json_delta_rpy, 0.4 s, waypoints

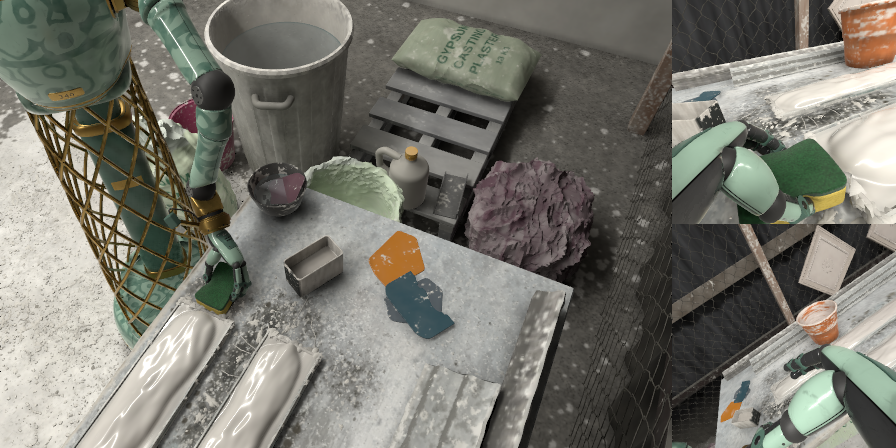R 406 -99 1210, -22 91 -35, 95 13 -27, 81, tips 13 -10 103, 18 89 104, 3 90 105. L 439 172 800, 42 -42 -80, -71 -70 0, 46, tips 13 -10 104, 18 -69 106, 3 -69 106. Camera 1077 211 1789, -58 18 -80, 32 95 -2

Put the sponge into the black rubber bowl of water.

{"right": {"position": {"x": 1.5, "y": 1.1, "z": -0.5}, "rotation": {"roll": -0.1, "pitch": 0.0, "yaw": 0.0}}, "left": {"position": {"x": 22.2, "y": 20.7, "z": 13.7}, "rotation": {"roll": 0.0, "pitch": 0.0, "yaw": 0.1}, "grip": 0.39, "thumb": {"thumb_x": 0.2, "thumb_y": -5.7, "thumb_z": 0.6}, "index": {"index_x": -0.1, "index_y": 2.6, "index_z": -0.1}, "middle": {"middle_x": 0.0, "middle_y": 2.4, "middle_z": -0.3}}}
